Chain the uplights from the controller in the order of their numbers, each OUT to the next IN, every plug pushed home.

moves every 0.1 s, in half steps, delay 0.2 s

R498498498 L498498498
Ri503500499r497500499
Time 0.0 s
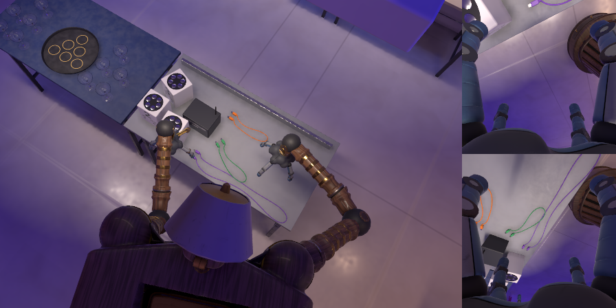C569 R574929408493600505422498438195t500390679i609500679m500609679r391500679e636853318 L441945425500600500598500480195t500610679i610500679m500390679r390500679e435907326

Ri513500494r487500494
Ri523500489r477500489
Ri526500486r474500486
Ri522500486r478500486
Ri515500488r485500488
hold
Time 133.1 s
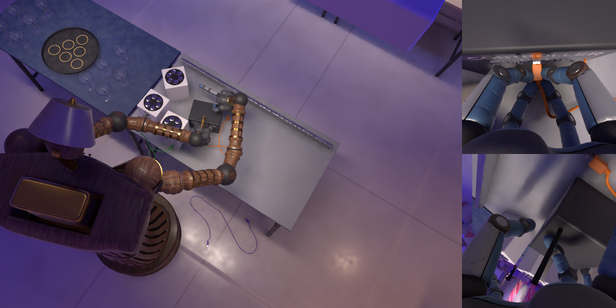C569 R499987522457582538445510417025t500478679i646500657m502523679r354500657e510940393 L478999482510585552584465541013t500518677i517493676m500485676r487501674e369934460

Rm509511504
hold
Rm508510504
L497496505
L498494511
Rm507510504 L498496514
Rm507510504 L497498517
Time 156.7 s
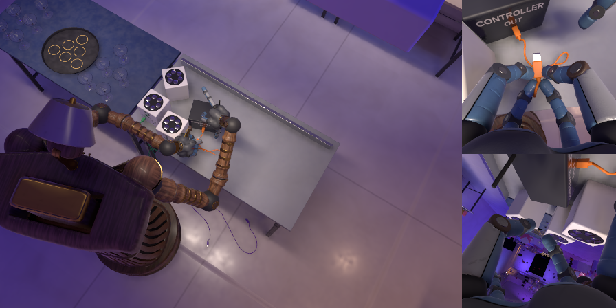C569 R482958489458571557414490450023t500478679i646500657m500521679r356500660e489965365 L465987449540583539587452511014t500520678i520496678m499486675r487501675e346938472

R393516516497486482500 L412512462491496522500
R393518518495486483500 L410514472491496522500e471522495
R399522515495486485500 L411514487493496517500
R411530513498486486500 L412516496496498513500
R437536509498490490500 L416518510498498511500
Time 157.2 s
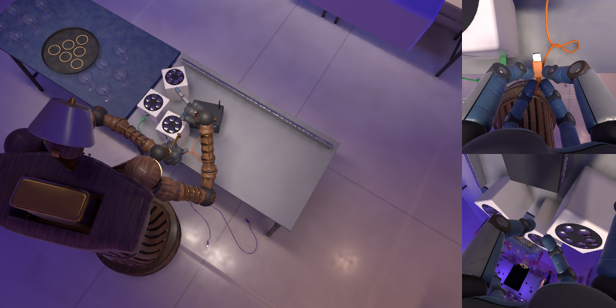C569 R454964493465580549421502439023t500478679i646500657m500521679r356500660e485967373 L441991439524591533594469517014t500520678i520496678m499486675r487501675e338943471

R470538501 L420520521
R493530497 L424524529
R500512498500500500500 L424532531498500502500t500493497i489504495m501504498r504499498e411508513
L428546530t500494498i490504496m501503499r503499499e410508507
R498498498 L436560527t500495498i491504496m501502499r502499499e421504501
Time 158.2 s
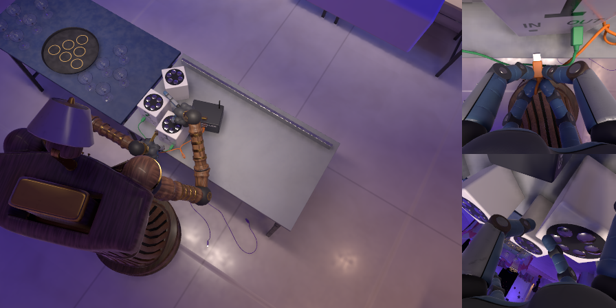C569 R445973494466582547424506435023t500478679i646500657m500521679r356500660e480970373 L410999452519593531595474518014t500520678i520496678m499485676r486500675e303945474

L503498508
hold
hold
hold
hold
hold
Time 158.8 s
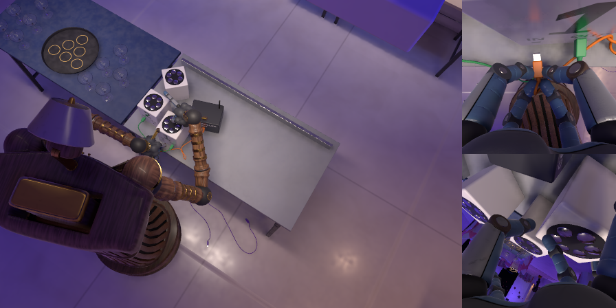C569 R445973494466582547424505435023t500478679i646500657m500521679r356500660e480970373 L411999455519593531595474518014t500520678i520496678m499485676r486500675e303944475

R498504498 L503496508
R498508498 L509494515502502500500
R498510498 L509496515
R498512498 L506498511
R498512498 L504498510500500500500
R498510498 L502498510
R498514500m501501501 L502498510
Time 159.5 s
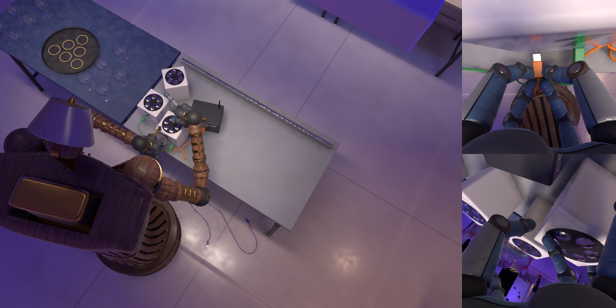C569 R445976494466582547424505435023t500478679i646500657m499521678r356500660e478972372 L413999458519593532595474517014t500520678i520496678m499485676r486500675e304943477

R498516502m503502502 L503498508
Rm505503502 L503500506t500493496i488504494m501505497r505500497
R499512504m506505503 L501500506t500492496i487504493m501507496r507500496
Lt500491496i486505493m501508496r508500496
Rm507506504 Lm501508496
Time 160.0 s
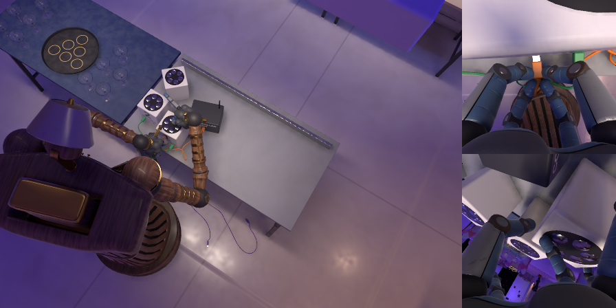C569 R445977493465581547424505435020t500478679i646500657m495519676r356500660e477972371 L414999459519593531595475517014t500519678i519495678m499485676r486500675e305942477

Rm508507505
Rm509507505 L496500503506500497500r509500496
Rm510508506 L496500503511500494500e493508495
Rm511508506 L496500503513500494500
Rm512509506 L496500503511500494500t500492496i488505494m500506497r506500497
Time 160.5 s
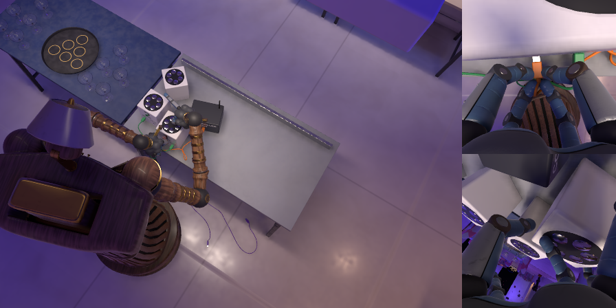C569 R445977493465581547424505435021t500478679i646500657m495519677r356500660e477972371 L414999459521592534595473516013t500519678i519495678m499486676r487500676e304943476

Rm513510505 Lt500494497i490504495m500504498r504500498
Rm513511505 Lt500493496i488504494m500506497r505500497
Rm514511505 L498498502502498498500t500491495i486504493m500507496r507500496
Rm515512506 Lt500490495i485504492m500509495r509500495
Rm516512506
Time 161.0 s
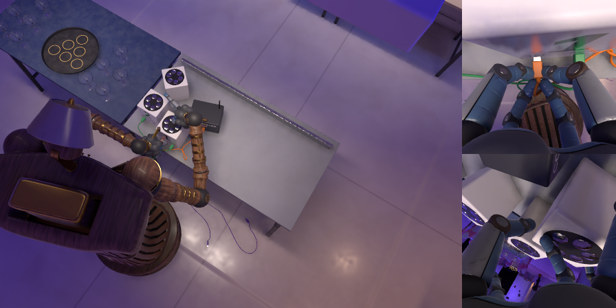C569 R446976493465581547424505435021t500478679i646500657m496519677r356500660e478972371 L414999460523589539594469514014t500519678i520496678m500486676r487500676e303944476

hold
R497512505m517513506 L501498506
R497510505 L504498510
Rm517514505 L504498513
Rm517514505 L507498515
L507498517
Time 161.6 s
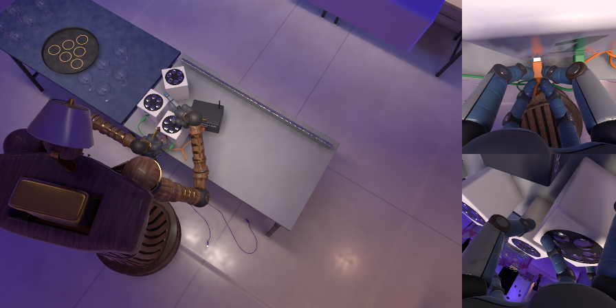C569 R445976493465581547424505435022t500478679i646500657m499520678r356500660e478972372 L414999460524589539594468515013t500518678i519495678m500486675r487500675e303943476

Rm517515505 L508498521
L506500523
L506500525
Rm518516506
L503498516502498500500
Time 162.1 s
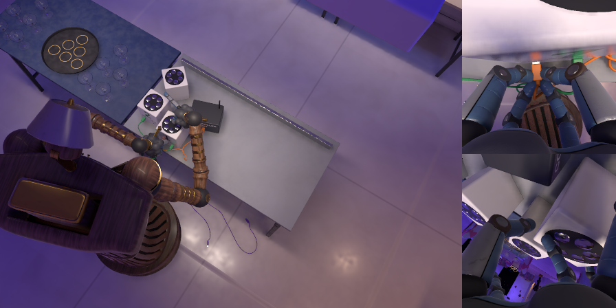C569 R445976494465581547424505435022t500478679i646500657m499520678r356500660e478972372 L416999462524589539594469514012t500516677i517492677m500484676r487501675e304943477

L500498512
Rm518517506 L497498509
L495498505
L494498501
Rm519517506 L493498497
Rm519517505 L491498495
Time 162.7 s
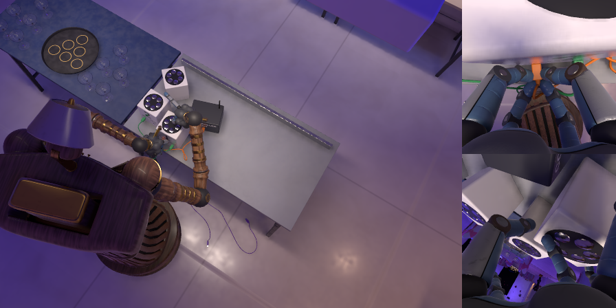C569 R446976494465581547424505435023t500478679i646500657m499521678r356500660e478972372 L415999462524589540594469514012t500516677i518492677m500485676r488501675e304943477

hold
Rm519517505
hold
Rm520517506
R496510499
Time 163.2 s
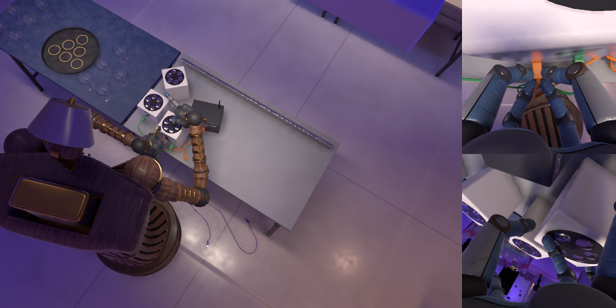C569 R446976494465581547424505435023t500478679i646500657m499522678r356500660e478972372 L415999462524588540594468514012t500518678i518494678m501486676r488502675e304943477

R497494496 L496500501
R499474494 L498500502
R504452485 L499498504
R509436478m508508502 Li487504493m499509496r507498496
R515428469m492491497 Lt500496497i492504495m499504497r502498498
R520428464m487486495 L496500501t500504500i501504499m499495501r493498502
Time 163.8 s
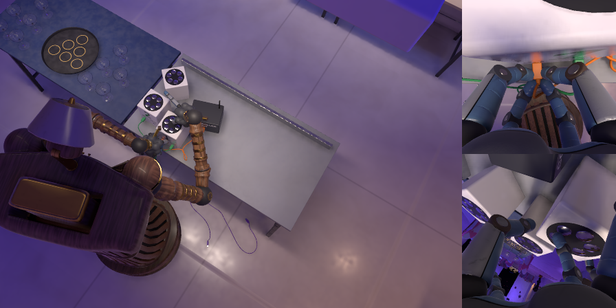C569 R447968492466582547424505435039t500478679i646500657m518537684r356500660e483968374 L415999462524589540594468514012t500517678i518494678m501486676r488502675e304943477

R519440468m487487495 Lt500509501i508504501m499489503r486498503
R512456476m489493497 L496500499t500509502i509504502m499488504r485498504
R506478487 L495500495t500507501i509505502m500491502r490499502
R499492496 L495496493t500502500i508506502m500496501r496500501
Rm499499500 L495478493i507506502
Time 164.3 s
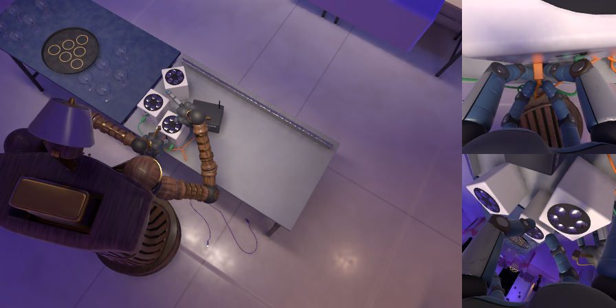C569 R452953485466582547424506435025t500478679i646500657m502523679r356500660e491963374 L415999462524589540594468515031t500526679i522496677m500475679r475500678e304943477

L495460493t500499500i506506502r499500501e499494504
L492446489e501492506
L489436484i504503501e506488509
L483428472i499499500e510488509
L480428467i497497499r501500499e513490508
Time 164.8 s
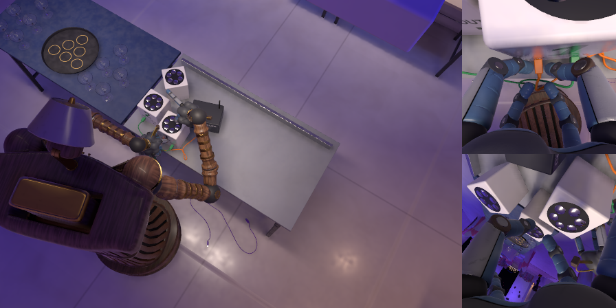C569 R452952485466582547424505435024t500478679i646500657m500522679r356500660e491963374 L413999459524589540594468515034t500527679i530503680m500473679r473500679e304941478

L483440470i496497499e513492506
Re506494499 L488458478e513496504
L492478487
hold
hold
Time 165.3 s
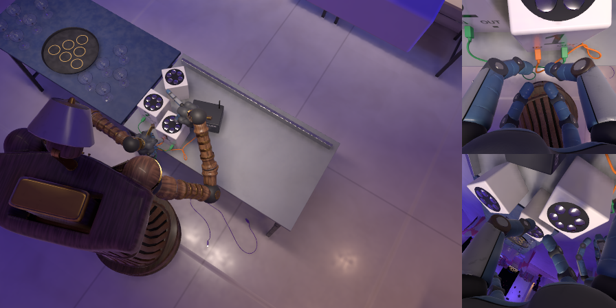C569 R452952485466582547424506435024t500478679i646500657m500522679r356500660e492962374 L410985452524589540594468515034t500527679i527501679m500473679r474500678e307939479

hold
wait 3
L500500498
hold
L498500498
hold
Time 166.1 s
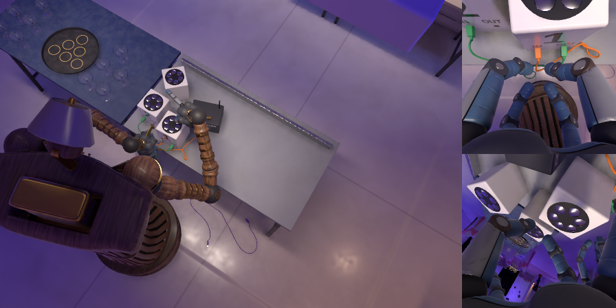C569 R452952485466582547424505435024t500478679i646500657m500522679r356500660e492962374 L410985452523589540594469515034t500527679i527500679m500473679r474500678e307939479

hold
B498499499
B491497498
B482493496
B472489493
B464485490
B456483488
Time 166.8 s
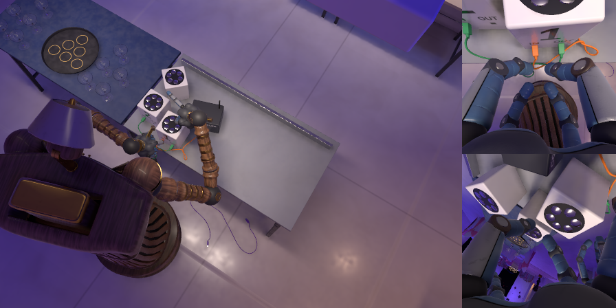C569 R454953479467582547423505436024t500478679i646500657m500522679r356500660e493962364 L411986447524589539594468514034t500527679i527500679m500473679r474500678e310939472

B450481487
B445479486
B441477485
B439476484
B438476484
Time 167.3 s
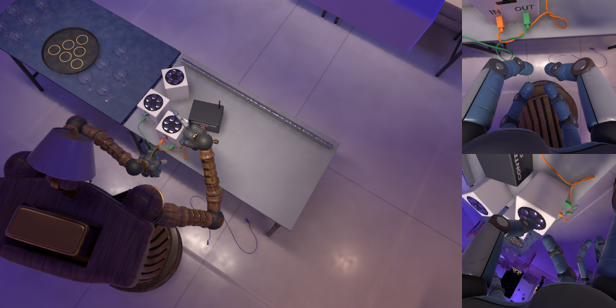C569 R464952445469582549420505440024t500478679i646500657m500522679r356500660e497962328 L420985415526589538594469509034t500527679i527500679m500473679r474500678e320939445

B439476484
B441477484
B445479485
B451481487
B457483489
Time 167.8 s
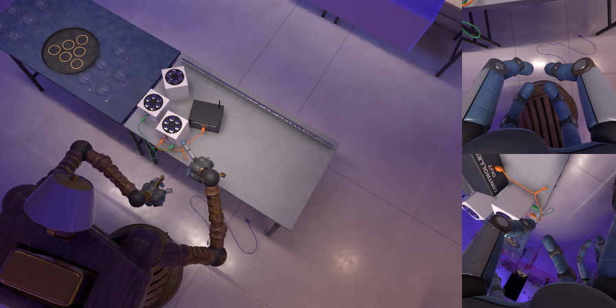C569 R474952402472582551417506445024t500478679i646500657m500522679r356500660e500962284 L428985375528589537595469503034t500527679i527500679m500473679r474500678e330939412

B464486491
B473490493
B482493495
B491496497
hold
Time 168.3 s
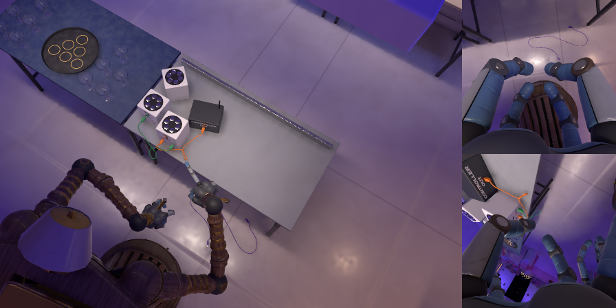C569 R478952377474581552415506448024t500478679i646500657m500522679r356500660e501962261 L432985352529589536595469500034t500527679i527500679m500473679r474500678e334939394

R498500500
hold
hold
hold
hold
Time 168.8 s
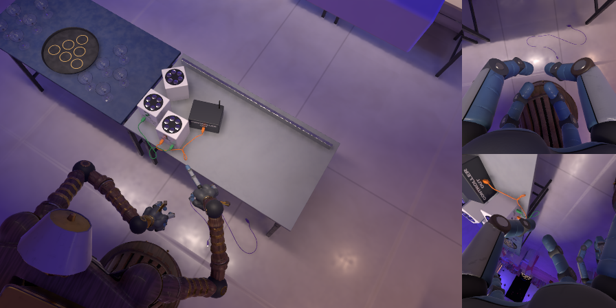C569 R479953376474582551415505448024t500478679i646500657m500522679r356500660e500962260 L432986351529589535595469500034t500527679i527500679m500473679r474500678e335939393

hold
hold
R497520494495512507500e498502486 L491502508492482489500
R498544488488526514500e489508473 L484506515484464476500
R499568480481538519500e459528474 L479510520477452469500
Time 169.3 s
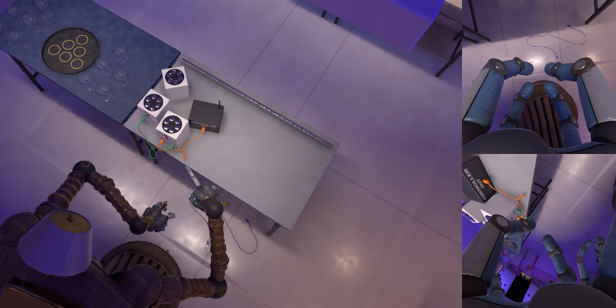C569 R479953375474582551414505449024t500478679i646500657m500522679r356500660e500963259 L432986351530589535595468502034t500527679i527500679m500473679r474500678e332941392

R500584478478548524500e430546481 L478512526472442464500
R500594478476554524500 L476514528469438463500e404538461
R502598475474558525500 L476512528467440463500e414506486
R502600475474560525500e415538488 L479512530465440463500e419484503
R502602475473560523500e454516469 L477514530461438464500e423470515
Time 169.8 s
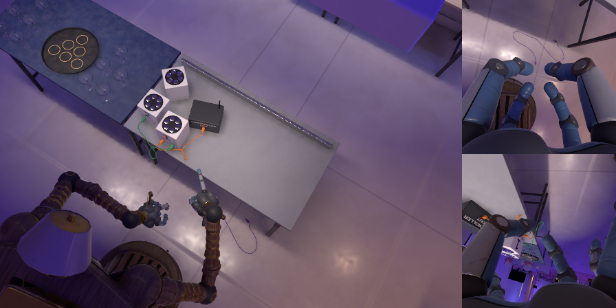C569 R480975370477586546403479491024t500478679i646500657m500522679r356500660e480975252 L427989357541586532565448556034t500527679i527500679m500473679r474500678e307952382

R504602473473560521500e494496454 L474514529460440464500e424458519
R503602471475562520500e516488449 L476514528458440465500e426458517
R504600473477562520500e523484454 L478514528456442467500e428466506
R504598473479560520500e526482461 L476514528454444467500e428474494
R502596475479560518500e527480469 L476514528454446467500e423488474
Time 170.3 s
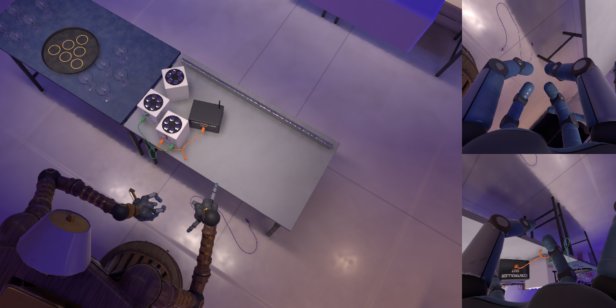C569 R481999363482591537423464553024t500478679i646500657m500522679r356500660e475975240 L421993365552580529502465594034t500527679i527500679m500473679r474500678e287943384

R502596475478562516500e527482477 L476514528452448469500e419520439
R504598473480564515500e527484481 L476514528450448470500e420542410
R502600473482564515500e526486487 L476514528448446468500
R504600475482564513500e524486496 L476512528446446469500
R504602475482566511500e521488505 L476514528444448471500
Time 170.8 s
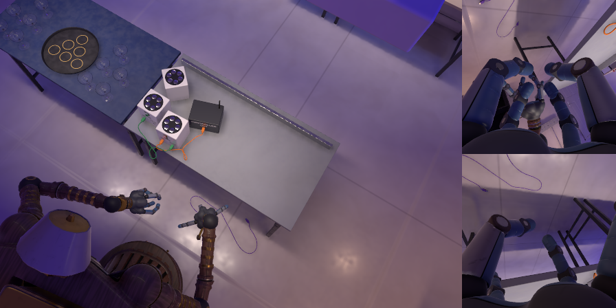C569 R483999356486595527474470592024t500478679i646500657m500522679r356500660e482971233 L415997373563574524449516585034t500527679i527500679m500473679r474500678e266950365

R502602475483568509500e518492509 L479516530444450471500
R504602473483568509500e516496513 L479514530442452471500
R506602473483568509500e514498520 L477514530440454471500
R502600475485568507500e509502527 L477514530438454472500e478504455
R502600475486568502500e505504530 L476514528437456474500e476492480
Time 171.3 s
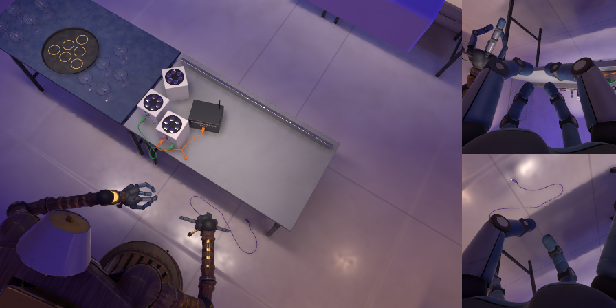C569 R485999349491598517539488591024t500478679i646500657m500522679r356500660e487969236 L410999381573565520432567530034t500527679i527500679m500473679r474500678e257958339

R504602473486568502500e504506536 L476516528437458474500e475482498
R504602475488568502500e491512540 L477516530435458474500e478482500
R506600475488568500500e456528540 L479514530435460474500e479478510
R504594475489566498500 L477514530433462475500e482480511
R502588477491560495500 L476514528431464477500e488488504
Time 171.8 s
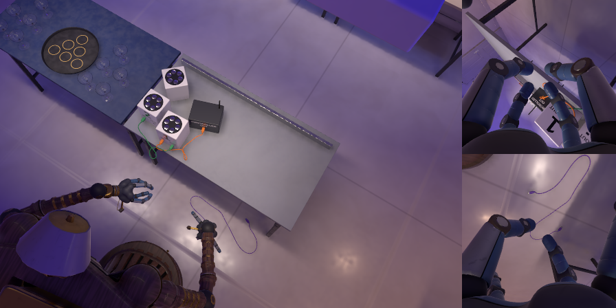C569 R486999342496600507587500549024t500478679i646500657m500522679r356500660e483973247 L404999389582555516456579456034t500527679i527500679m500473679r474500678e251954336

R501572484491550495500 L476514528431466477500e494494499
R500552488493536497500 L478514528431468477500e497500494
R501530492497520496500 L478514528429468477500e506512485
R499510496 L480514528427470478500e514524473
L480514528428472480500e521530470
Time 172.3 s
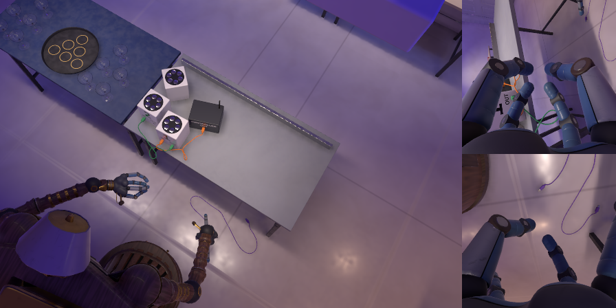C569 R487999337499600500600501503024t500478679i646500657m500522679r356500660e468980256 L397999398589544512495536407034t500527679i527500679m500473679r474500678e249954334

L480514526426476480500e515514493
L480514528424476480500e512504510
L479516530424478480500e515508508
L480514528424480480500e519514505
L480512528424482482500
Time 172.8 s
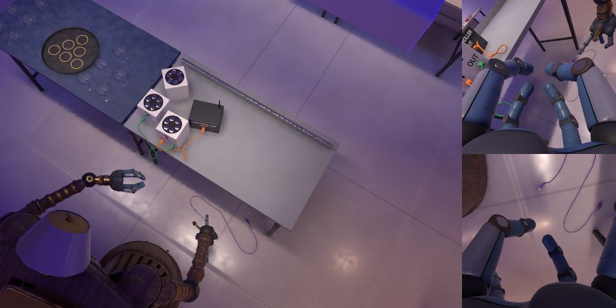C569 R487999337500600500600500502024t500478679i646500657m500522679r356500660e468979256 L392999406595531509520464409034t500527679i527500679m500473679r474500678e253958332

R502498498500502500500 L480514528426484484500
L480514528431486485500
L485512521439490488500
L489508516452492490500e518510509
L491504510470496493500
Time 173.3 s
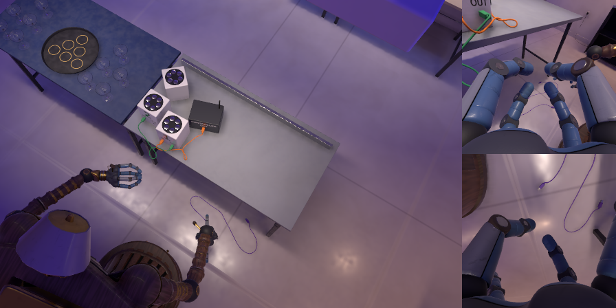C569 R487999337500600500600500501024t500478679i646500657m500522679r356500660e468980256 L386999414598519506519411459034t500527679i527500679m500473679r474500678e258960336

L496500503489498498500
hold
hold
L500500498
hold
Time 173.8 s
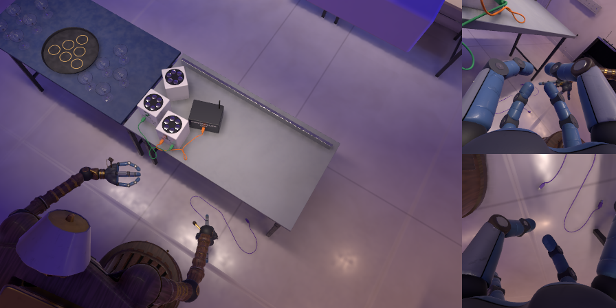C569 R487999337500600500600500501024t500478679i646500657m500522679r356500660e468980256 L384999416599515506516404477034t500527679i527500679m500473679r474500678e259961336

hold
R502500498 L504498497
hold
hold
hold
R500500500 L500500498
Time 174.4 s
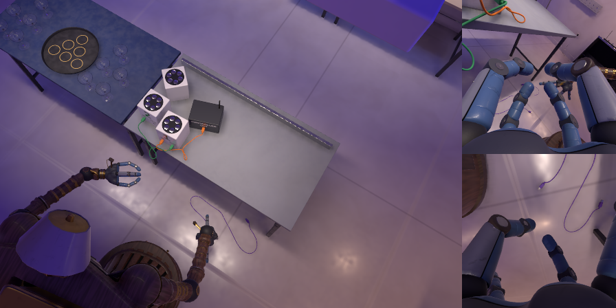C569 R487999337500600500600500501024t500478679i646500657m500522679r356500660e468980256 L385999416599515506516404476034t500527679i527500679m500473679r474500678e259961336

R500504500 L500504498
R500510498e502510502 L500510498e502512502
R500516498e502520498 L500518498e501520504
R500524500e502528498 L500524498e501528504
R498530500e500534502 L500530498e502534502
R500538498e500538502 L500536498e502540502
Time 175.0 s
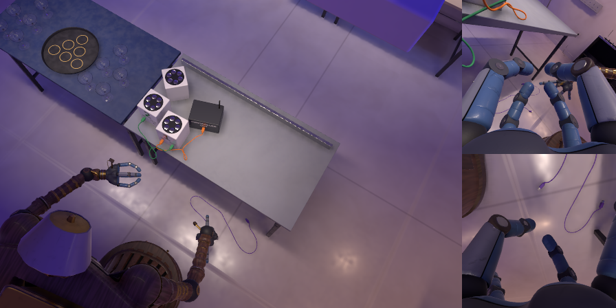C569 R487999337500600500600500501024t500478679i646500657m500522679r356500660e468984256 L385999415599515505516404476034t500527679i527500679m500473679r474500678e259965336

R500544500e499540504 L500542498e504542501
R500548500e497542509 L500548498e509546503
R500548500e497542509 L500548500e509546503
R502542498e500542502 L500542500e505542503
R500540498e500540500 L502538498e502542502
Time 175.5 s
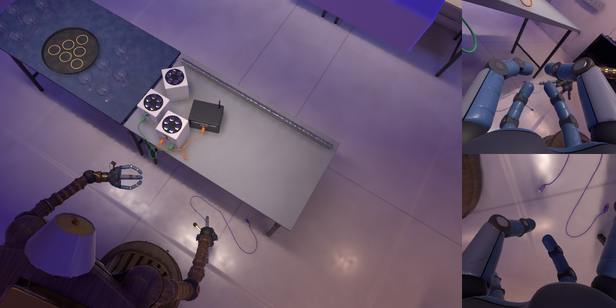C569 R487999337500600500600500501024t500478679i646500657m500522679r356500660e467995257 L385999416599515505516404476034t500527679i527500679m500473679r474500678e260977336

R500540498e500540502 L502538498e502540502
R500536500e500540500 L500536498e500540502
R500536500e500540500 L500538498e500540502
R500540498e500540502 L500540498e502540502
R500540498e500540502 L500538498e502540502
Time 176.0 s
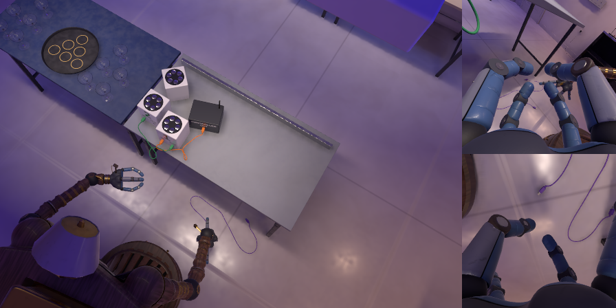C569 R487999337500600500600500501024t500478679i646500657m500522679r356500660e467999257 L385999416599515506516404476034t500527679i527500679m500473679r474500678e260988336

R500540500e498540502 L500538498e502540502
R500538500e500540502 L500538498e503540504
R500538498e500540500 L500538498e503540504
R500536498e500540498 L500536498e500540502
R500540500e500540502 L500538500e502542502
